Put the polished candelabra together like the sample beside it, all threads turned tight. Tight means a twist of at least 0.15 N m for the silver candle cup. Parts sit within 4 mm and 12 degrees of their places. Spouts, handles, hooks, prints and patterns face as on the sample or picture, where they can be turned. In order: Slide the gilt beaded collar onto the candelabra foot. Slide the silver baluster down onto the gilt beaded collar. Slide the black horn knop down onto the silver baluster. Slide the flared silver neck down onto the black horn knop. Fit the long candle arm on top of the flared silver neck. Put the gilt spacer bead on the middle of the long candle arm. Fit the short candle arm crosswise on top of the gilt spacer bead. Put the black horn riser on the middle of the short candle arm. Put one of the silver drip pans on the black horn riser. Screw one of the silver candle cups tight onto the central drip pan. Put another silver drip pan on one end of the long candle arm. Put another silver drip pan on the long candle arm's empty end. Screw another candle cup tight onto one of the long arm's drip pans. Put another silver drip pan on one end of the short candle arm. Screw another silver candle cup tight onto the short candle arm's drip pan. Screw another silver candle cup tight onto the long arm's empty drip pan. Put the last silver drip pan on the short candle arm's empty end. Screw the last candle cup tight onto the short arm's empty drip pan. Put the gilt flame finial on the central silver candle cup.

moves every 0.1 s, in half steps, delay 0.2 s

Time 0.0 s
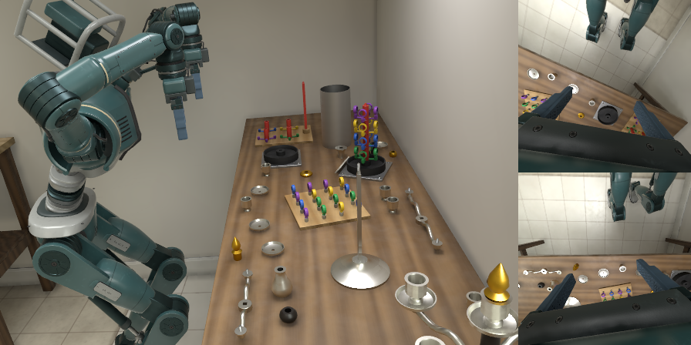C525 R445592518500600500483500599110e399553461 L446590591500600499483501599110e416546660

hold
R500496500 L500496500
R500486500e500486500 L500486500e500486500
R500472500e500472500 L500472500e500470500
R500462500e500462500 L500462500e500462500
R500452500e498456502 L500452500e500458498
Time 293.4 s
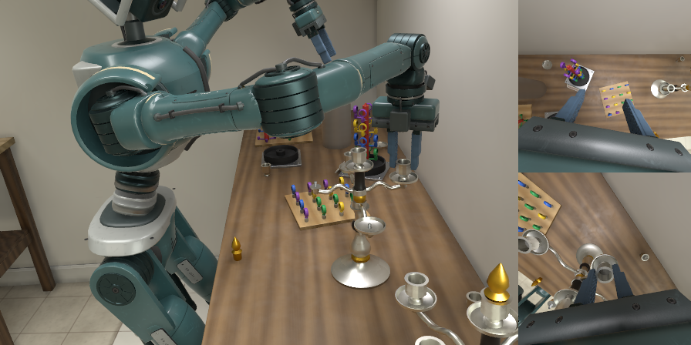C525 R560601460500600500576500435028e505547408 L539567560540591487471500404068e469533623

R496500500502606502500
R496500500502608502500
R496500500502608502500
R496500500502606502500
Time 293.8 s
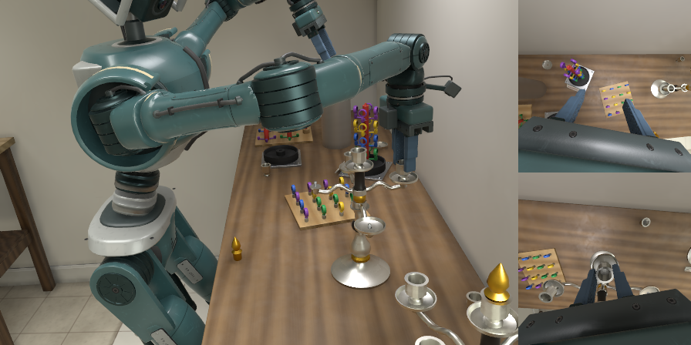C525 R560601460501600500505500400029e505546408 L539567559540591487471500404068e469533623

R496500500502606502500e496486500
R496500500502606502500
R496500502502606500500
R496500502502606500500
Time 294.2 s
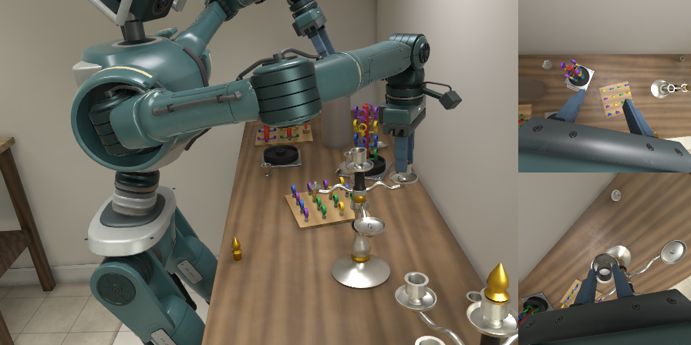C525 R560601459500600499431500428028e505543409 L539567560540591487471500404068e469533623

R496500502502606500500
R496500502502606500500
R496500502502606500500
R496500502502582500500
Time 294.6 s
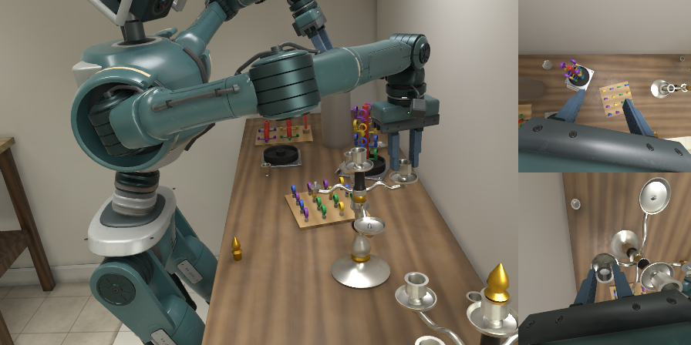C525 R560601459500600499400500500028e504542409 L539567559540591487471500404068e469533623

R498500502502540500500
hold
hold
R498500500500500500510
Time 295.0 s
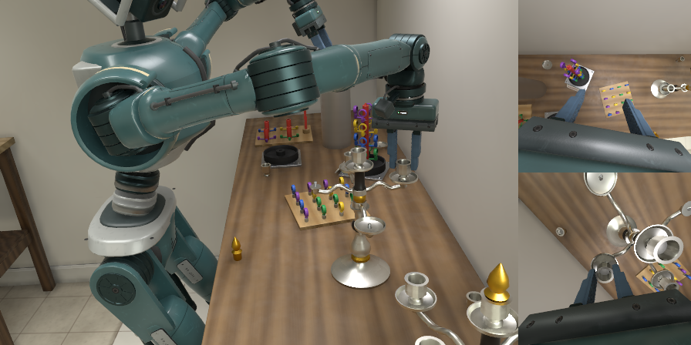C525 R560601460500600500411500546028e504541409 L539567559540591488471500404068e469533623

hold
hold
R500500500
R500500500500492500500
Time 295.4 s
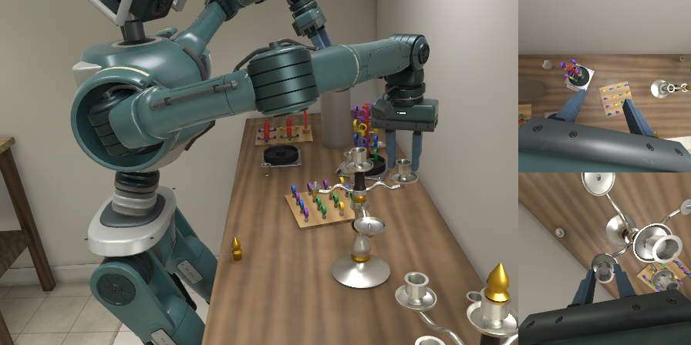C525 R560601460500600500411500546038e504541409 L539567560540591487471500404068e469533623

R500500500500454500500
R500500500500416500500
R500500500500398500500
R500500500498394498500e500500500
